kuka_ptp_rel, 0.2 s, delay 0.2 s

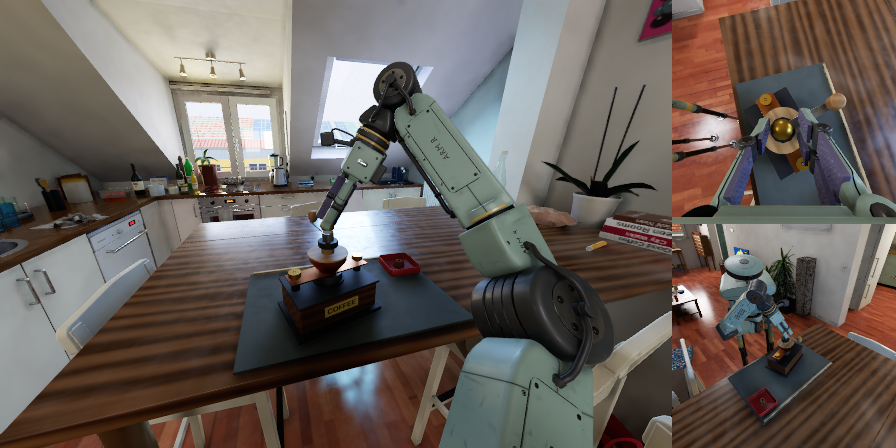R joints 34 115 -48 69 -51 115 -37, 658 130 221, -11 47 -87, 98 22 -1, 36. Torso joints 600. Base. Head 13 19. Camera 248 21 352, 92 21 -33, 22 -97 0

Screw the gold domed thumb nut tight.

PTP_REL {A1 7.85, A2 2.77, A3 -0.07, A4 9.24, A5 -1.46, A6 -9.34, A7 18.64}
GRIP(18.7)
